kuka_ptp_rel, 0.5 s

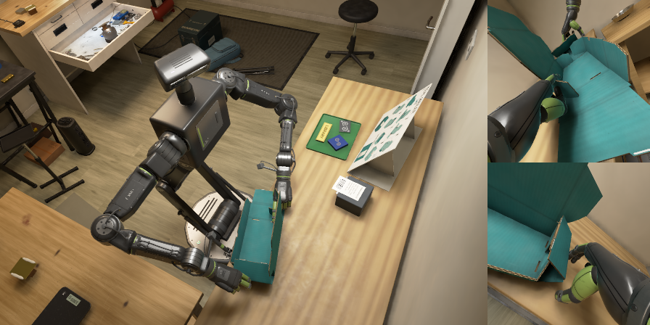R joints -48 84 30 108 76 -33 13, 425 -433 916, 7 10 -99, 99 12 8, 71, tips 15 4 125, 23 90 125, 7 90 126, -10 40 66, -22 39 60. L joints 52 29 -81 100 56 -26 0, 425 -80 857, 12 -35 -93, -33 87 -37, 0, tips 22 -86 80, 25 -141 99, 6 -40 64, -10 -38 58, -22 -38 54. Torso joints 453. Base. Camera 751 -705 2138, -36 49 -79, 87 47 -11

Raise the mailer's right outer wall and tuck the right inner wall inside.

R: PTP_REL {A1 2.21, A2 -1.13, A3 -0.98, A4 9.58, A5 -17.89, A6 -6.68, A7 23.00}
R: GRIP(70.6)
R: SET_index({index_x 0.6, index_y -0.7, index_z 1.0})
L: PTP_REL {A1 0.02, A2 0.01, A3 -0.02, A4 -0.02, A5 0.06, A6 0.03, A7 -0.04}
